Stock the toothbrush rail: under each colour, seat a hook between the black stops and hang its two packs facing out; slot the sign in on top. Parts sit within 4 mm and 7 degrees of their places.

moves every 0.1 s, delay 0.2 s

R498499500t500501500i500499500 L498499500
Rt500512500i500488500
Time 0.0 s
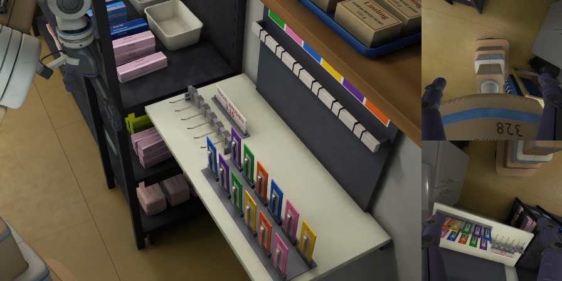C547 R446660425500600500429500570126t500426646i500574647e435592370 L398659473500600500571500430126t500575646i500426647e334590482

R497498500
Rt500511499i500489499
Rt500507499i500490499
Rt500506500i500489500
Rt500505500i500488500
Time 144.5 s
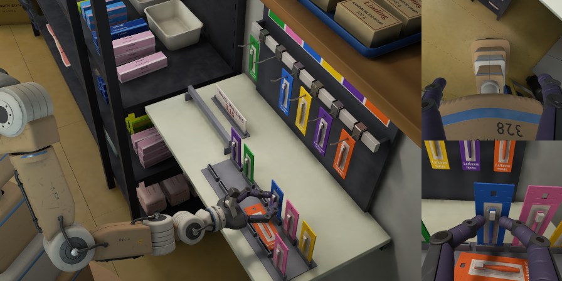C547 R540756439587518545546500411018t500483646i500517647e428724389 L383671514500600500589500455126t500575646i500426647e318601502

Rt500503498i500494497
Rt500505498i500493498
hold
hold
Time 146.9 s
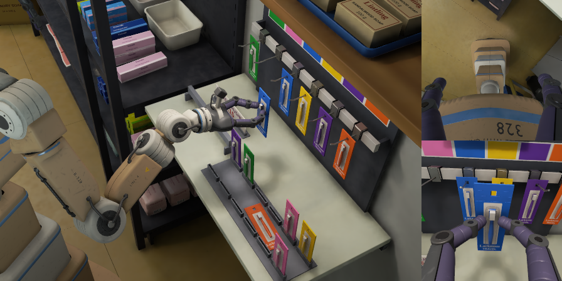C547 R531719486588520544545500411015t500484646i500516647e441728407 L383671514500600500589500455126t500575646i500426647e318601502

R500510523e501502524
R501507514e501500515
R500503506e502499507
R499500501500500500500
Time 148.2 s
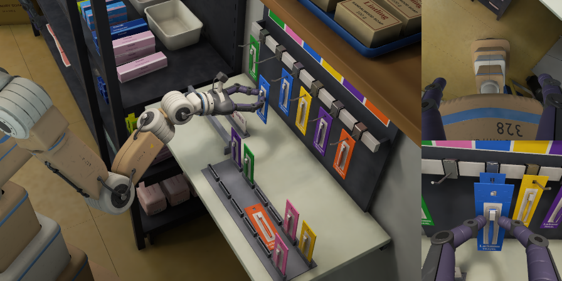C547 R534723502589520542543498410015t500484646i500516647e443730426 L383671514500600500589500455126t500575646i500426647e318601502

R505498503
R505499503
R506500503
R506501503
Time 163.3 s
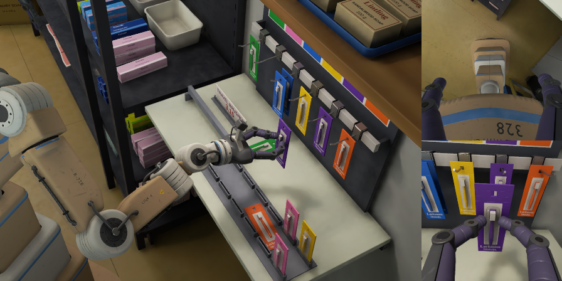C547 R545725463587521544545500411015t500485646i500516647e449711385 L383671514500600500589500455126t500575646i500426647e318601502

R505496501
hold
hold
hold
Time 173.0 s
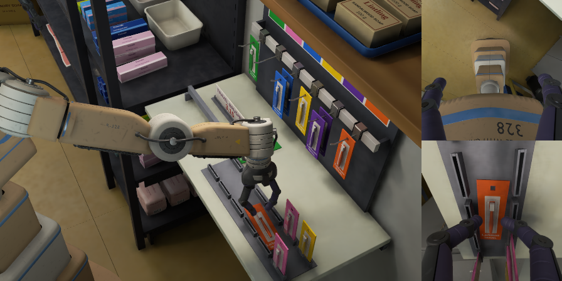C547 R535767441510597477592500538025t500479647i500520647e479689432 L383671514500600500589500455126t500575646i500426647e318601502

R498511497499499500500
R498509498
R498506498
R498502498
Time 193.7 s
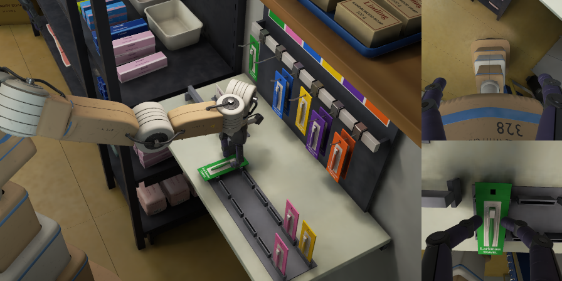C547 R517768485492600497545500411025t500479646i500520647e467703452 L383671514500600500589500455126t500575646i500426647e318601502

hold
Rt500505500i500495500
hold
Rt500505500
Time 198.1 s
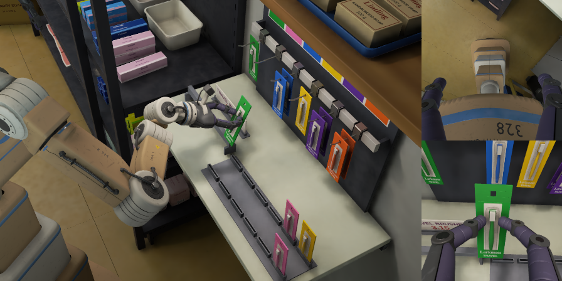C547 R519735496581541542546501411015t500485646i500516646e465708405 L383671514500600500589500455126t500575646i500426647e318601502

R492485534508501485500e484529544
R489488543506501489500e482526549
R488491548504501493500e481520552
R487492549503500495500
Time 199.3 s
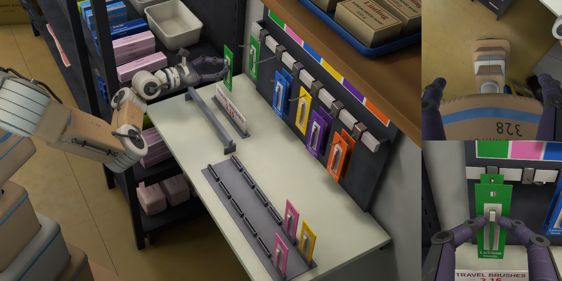C547 R511725538589506545545500411015t500485646i500516646e449721451 L383671514500600500589500455126t500575646i500426647e318601502

hold
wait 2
R499498500
R500498500
hold
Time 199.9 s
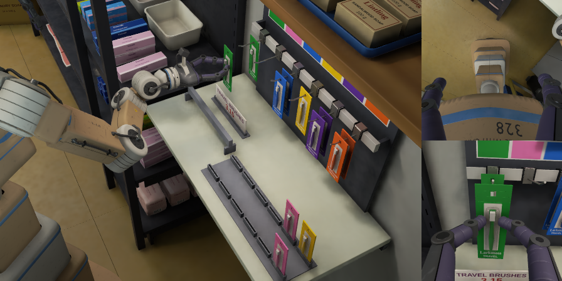C547 R511725538589506545545501411015t500485646i500516646e449721452 L383671514500600500589500455126t500575646i500426647e318601502

hold
hold
R501494501500500499500
R504491502
R507491504
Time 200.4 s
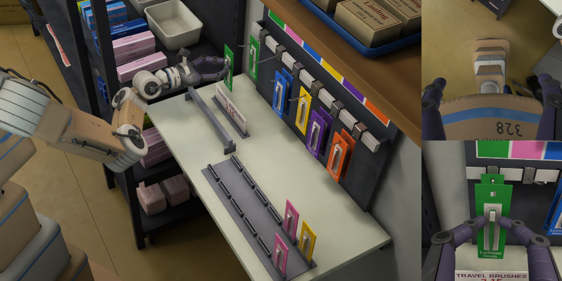C547 R511725538589506545545501411015t500485646i500516646e449721452 L383671514500600500589500455126t500575646i500426647e318601502

R508492504
R508494505e506493505
R507496504
R506498503
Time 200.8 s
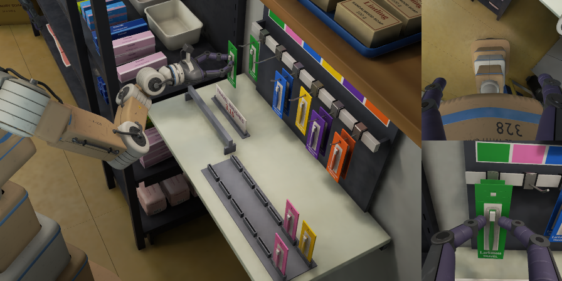C547 R515723539589505545545500411015t500485646i500516646e450719453 L383671514500600500589500455126t500575646i500426647e318601502

R506498503
R506499503
R505500503
R505501503
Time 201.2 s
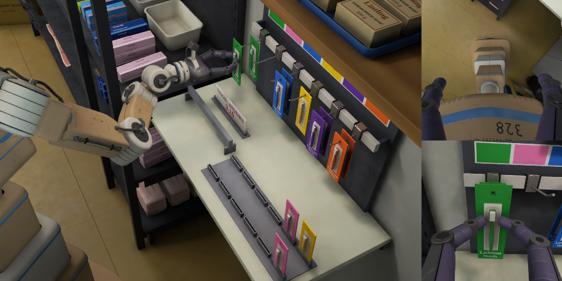C547 R518722541589505545545500411015t500485646i500516646e452718455 L383671514500600500589500455126t500575646i500426647e318601502

R506501503
R508500504
R509498505
R508499505
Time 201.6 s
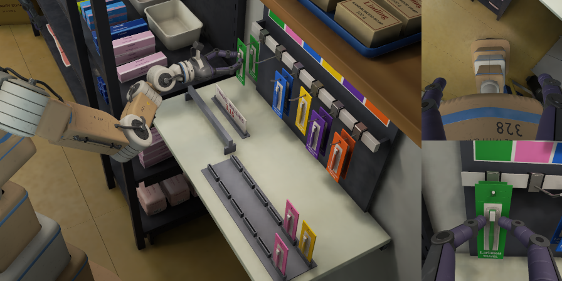C547 R521724543589505545545500411015t500485646i500516646e452717456 L383671514500600500589500455126t500575646i500426647e318601502

R506500503
hold
R499498500
hold
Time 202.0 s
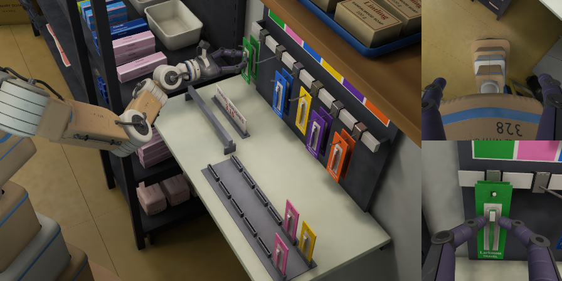C547 R525724545589505545545500411015t500485646i500516646e452715459 L383671514500600500589500455126t500575646i500426647e318601502

hold
R499499499
Rt500503499i500496499
R498499499t500501500i500499500
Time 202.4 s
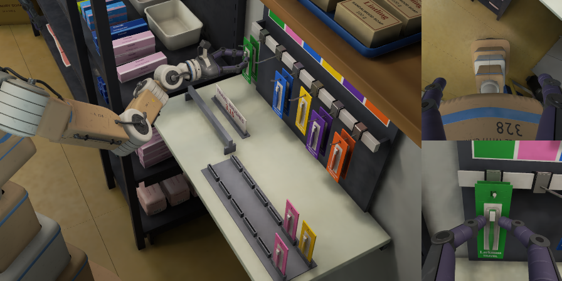C547 R526724545589505545545500411015t500485646i500516646e452715459 L383671514500600500589500455126t500575646i500426647e318601502

Rt500499500i500501500
Rt500497500i500503500
Rt500495500i500505500
Rt500493500i500506500
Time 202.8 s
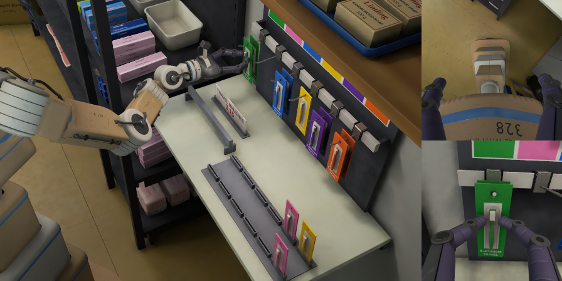C547 R526724545589505545545500411017t500483647i500517647e452715459 L383671514500600500589500455126t500575646i500426647e318601502

Rt500496500i500503500
hold
hold
hold
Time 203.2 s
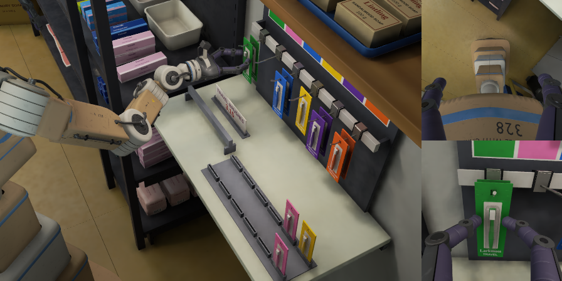C547 R525725545589505545545500411028t500477647i500522647e451715459 L383671514500600500589500455126t500575646i500426647e318601502

R493498496
R487499491
R481501480
R480502468e506511470
R487503455500500500500e511509459
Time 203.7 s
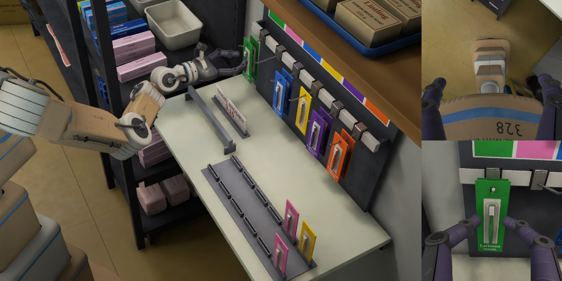C547 R522725543589505545545500411028t500477647i500522647e451716457 L383671514500600500589500455126t500575646i500426647e318601502

R496504448500500501500e514504452
R502504445e515500450
R504504445499500500500e514495450
R504504445499501501500e513491450
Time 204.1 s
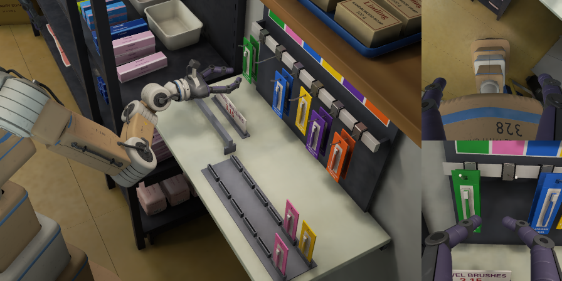C547 R518727524589507546546501411028t500477647i500522647e455720440 L383670513500600500589500455126t500575646i500426647e318601502

R504503444e512486451
R503503445500500501500
R504503445
R504504445499500501500
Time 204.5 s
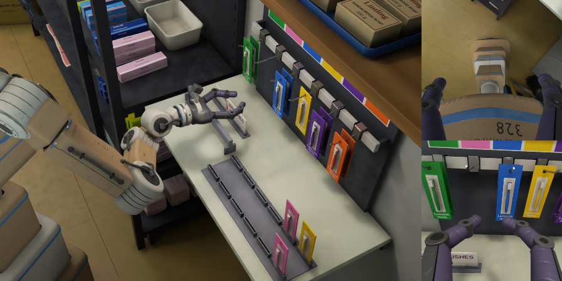C547 R520730502589508546546501411028t500477647i500522647e461717419 L383671514500600500589500455126t500575646i500426647e318601502

R504504445
R503505445499501501500e502472463
R503505446e496475464
R504504445e494474465
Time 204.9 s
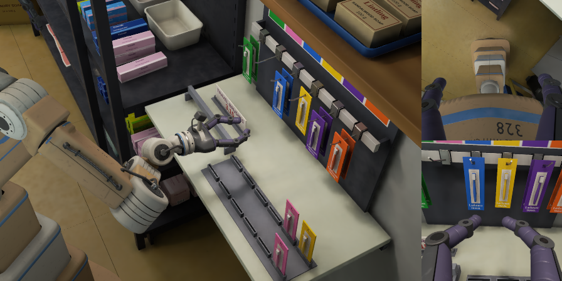C547 R522732479588510546547500411028t500477647i500522647e465704400 L383671514500600500589500455126t500575646i500426647e318601502

R504504445499501501500e494473469
R503505445e492475472
R503505446e489478474
R502504449499501500500e486482476
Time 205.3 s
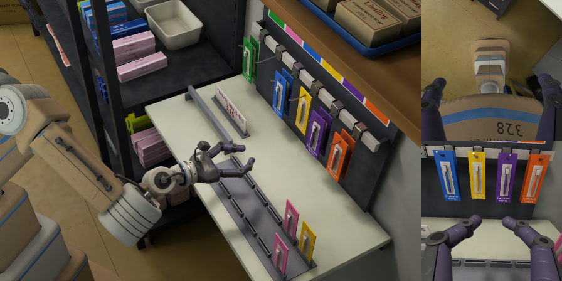C547 R524735456588513546546500411028t500477647i500522647e463693385 L383671514500600500589500455126t500575646i500426647e318601502

R502504454499501501500e475492472
R502504457e445510459
R502503458e431521461
R501501457499500500500e438519473
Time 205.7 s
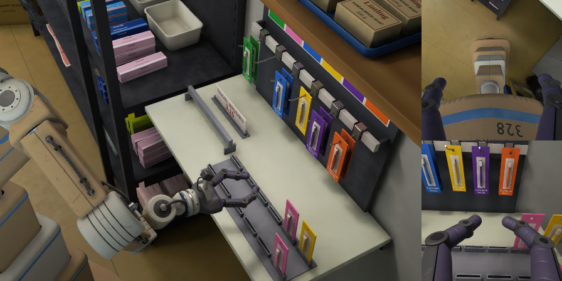C547 R525737436588514546546500411028t500477647i500522647e457685374 L383671514500600500589500455126t500575646i500426647e318601503

R502503457499499501500e453512484
R503504451e461509490
R504507446500500502500e468509495
R504509448e477511500
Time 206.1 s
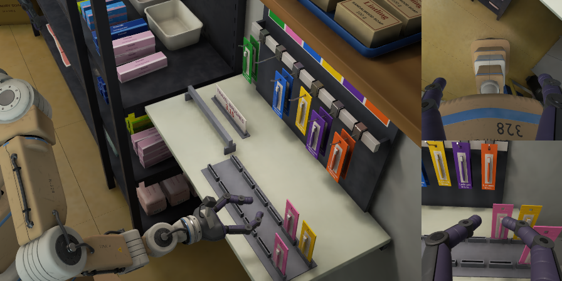C547 R527739418588515546546500411028t500477647i500522647e432692362 L383671514500600500589500455126t500575646i500426647e318601503

R506517458499500501500e488521507
R508526471e498528514
R508527486e504528517
R506521497e505521515
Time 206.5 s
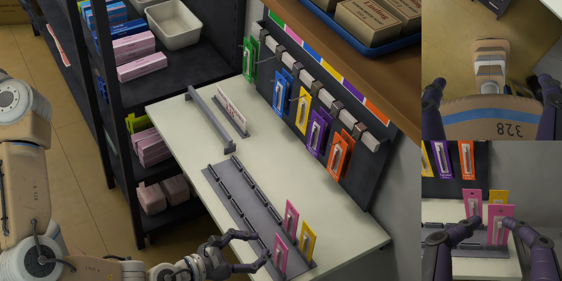C547 R529745398587517546547500411028t500477647i500522647e422697362 L383671513500600500589500455126t500575646i500426647e319601503

R503511501e503513510
Re502505504
hold
hold
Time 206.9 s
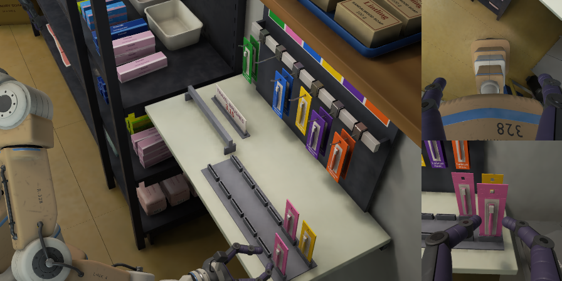C547 R532753396587517546546500411028t500477647i500522647e423706368 L383671514500600500589500455126t500575646i500426647e318601503

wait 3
R499498501
hold
hold
R500499500
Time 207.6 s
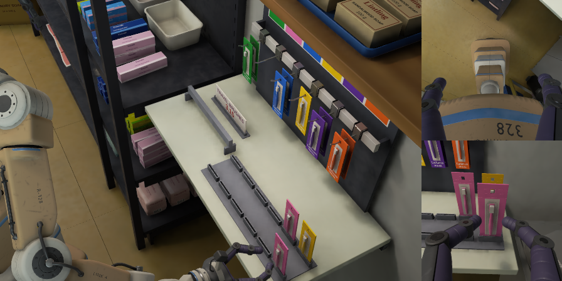C547 R532753397587517546546500411028t500477647i500522647e423706368 L383671514500600500589500455126t500575646i500426647e319601502

R504501502
R508503505500501501500
R511503506
R512502507
R510500506
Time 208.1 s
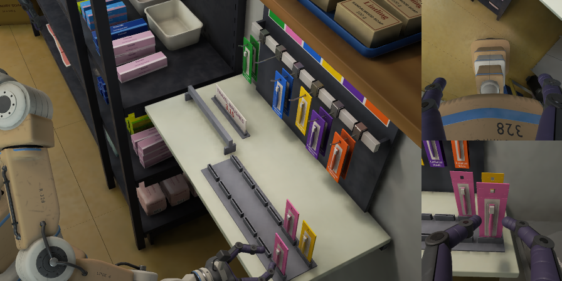C547 R534755398587517545546500411028t500477647i500522647e425707369 L383671513500600500589500455126t500575646i500426647e319601502

R508499505
hold
R500498501
hold
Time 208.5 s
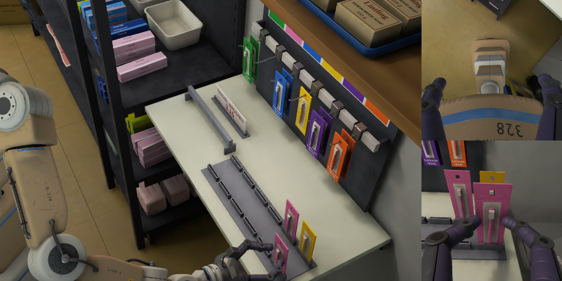C547 R539756400588518545546500411028t500477647i500522647e429709372 L383671514500600500589500455126t500575646i500426647e318601503

Rt500506500i500494500
hold
Rt500507500
Rt500503499i500497499
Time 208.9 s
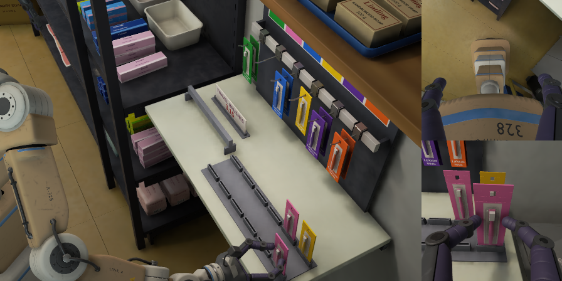C547 R539756400588518545546500411026t500478647i500521647e430709372 L383671514500600500589500455126t500575646i500426647e318601503

Rt500505498i500494498
hold
hold
R499498500t500504499i500495499
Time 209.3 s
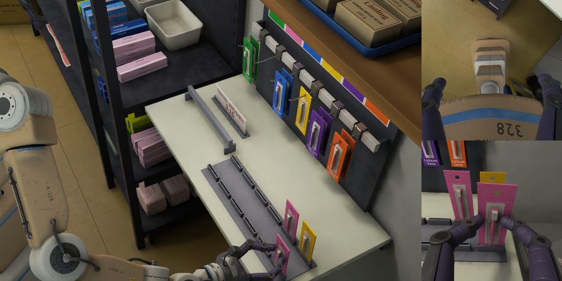C547 R539756400588518545546500411022t500481647i500519647e430709372 L383671514500600500589500455126t500575646i500426647e318601503

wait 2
R499492500
R498484500
R498474500
R498467501e490492491
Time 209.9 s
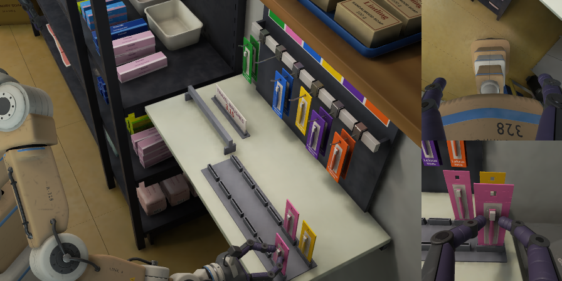C547 R539755400588518545546500411016t500484646i500517647e429709372 L383671514500600500589500455126t500575646i500426647e318601503

R497461509e486498494
R495460520e484505499
R492470536e488512506
R490483548e493516511
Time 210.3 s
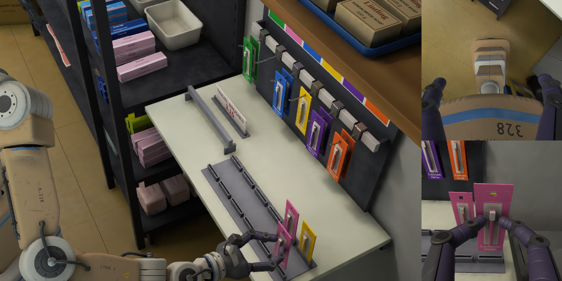C547 R539743402588518545545500411016t500484646i500517647e425705368 L383671513500600500589500455126t500575646i500426647e318601503

R489491553
R489493554
R488493554
R488492554
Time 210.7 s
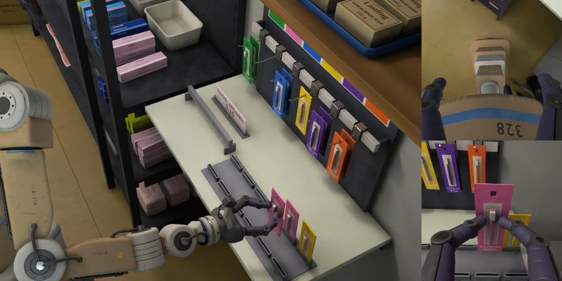C547 R536735420588518544545500411016t500484646i500517647e421711371 L383671514500600500589500455126t500575646i500426647e319601502

R488492553
R489492553
R488492554500500501500e510519529
R488492554e510519533
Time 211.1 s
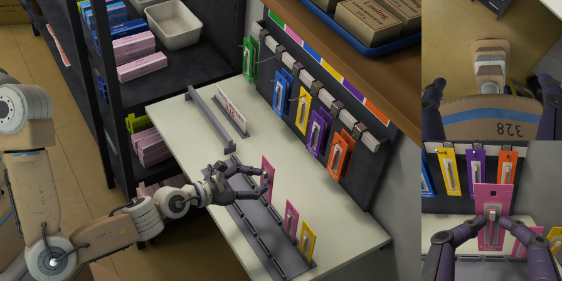C547 R531732442588518544545500411016t500484646i500517647e422720380 L383671514500600500589500455126t500575646i500426647e319601502

R488493552e508520538
R488493552e506520544
R488492552e505518548
R488492554500500500500e503515553
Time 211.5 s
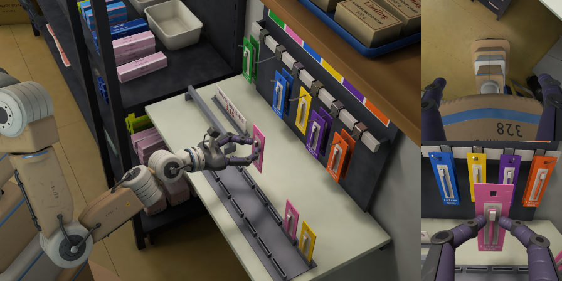C547 R527730465588519544545500411016t500485646i500517647e426728394 L383671514500600500589500455126t500575646i500426647e319601502

R488492554e502512555
R489492553e501507555
R488492552e500503555
R488492553499500500500e500499555
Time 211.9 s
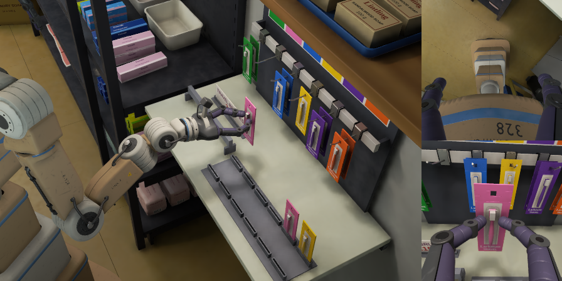C547 R523728488588519544545500411016t500485646i500517647e427735416 L383671514500600500589500455126t500575646i500426647e319601502

R490493549e501495551
R494493544e502492544
R500494530e505492531
R506497515e508494517
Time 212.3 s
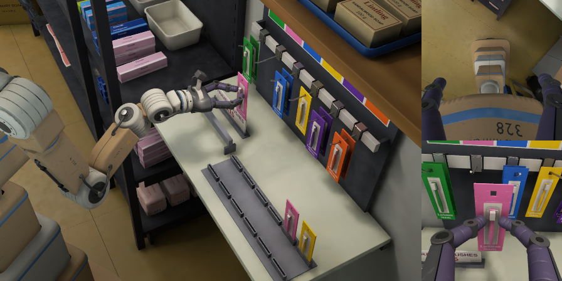C547 R520725510588520544545500411016t500485646i500517647e427735437 L383671514500600500589500455126t500575646i500426647e319601502

R505498505e506496507
Re503498503
hold
hold
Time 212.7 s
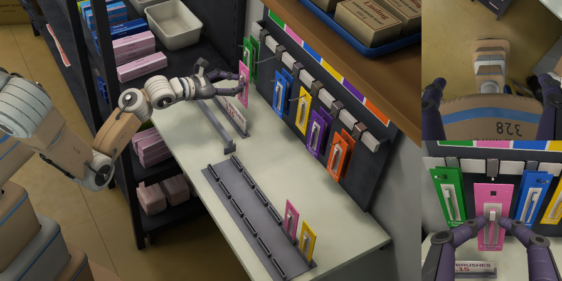C547 R521724519588520544545500411016t500485646i500517647e428733446 L383671514500600500589500455126t500575646i500426647e319601502

hold
hold
hold
hold
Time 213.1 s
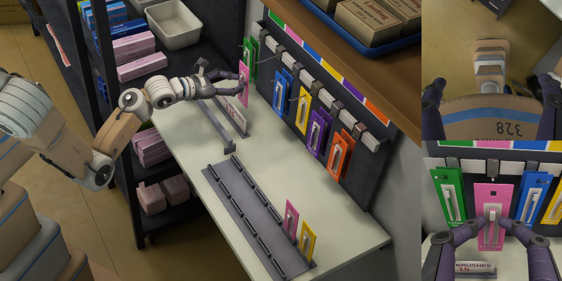C547 R521724519588520544545500411016t500485646i500517647e428733446 L383671514500600500589500455126t500575646i500426647e318601502

R498498499
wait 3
R501496501501502500500
R504493503501503500500
R506493505
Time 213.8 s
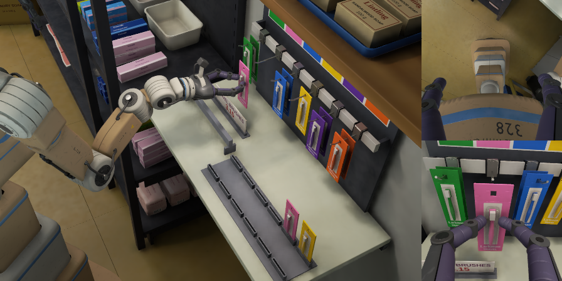C547 R521724518588520544545500411016t500485646i500517647e428733446 L383671514500600500589500455126t500575646i500426647e319601502

R508494505
R509495505
R508497504
R506498503
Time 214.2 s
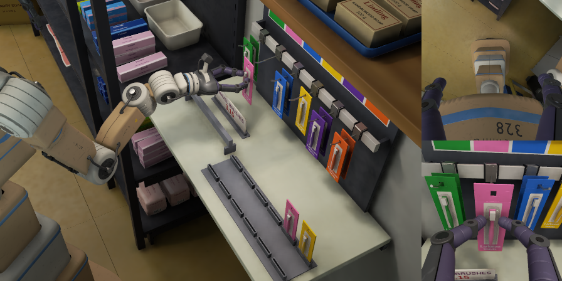C547 R525722521589519542542500409016t500485646i500517647e430731449 L383671514500600500589500455126t500575646i500426647e319601502

R505498503
R505498503
R506500503t500502499i500494498
R506502503
